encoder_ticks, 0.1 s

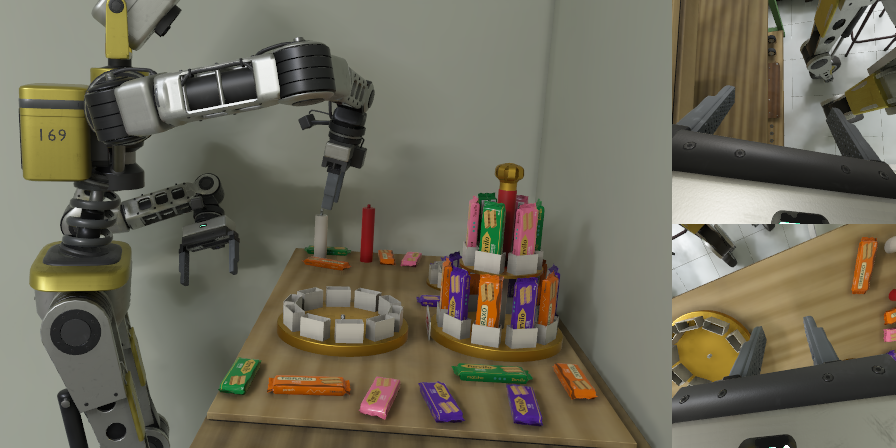R joints 106 28 -104 94 -65 77 -94, 432 -64 1054, -14 17 -98, 43 90 10, 46. L joints -25 7 2 134 48 -105 71, 211 114 859, -5 -62 -78, -82 47 -32, 110. Torso joints 470. Base. Camera 99 -1395 1292, 25 95 -20, 97 -24 4
3250,2368,860,3115,1310,2929,981,46,1761,2133,2067,3574,2596,858,2852,110,470,0,0,2048

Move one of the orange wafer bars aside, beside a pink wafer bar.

3250,2369,860,3116,1309,2928,981,46,1761,2133,2067,3575,2595,858,2852,110,470,0,0,2103
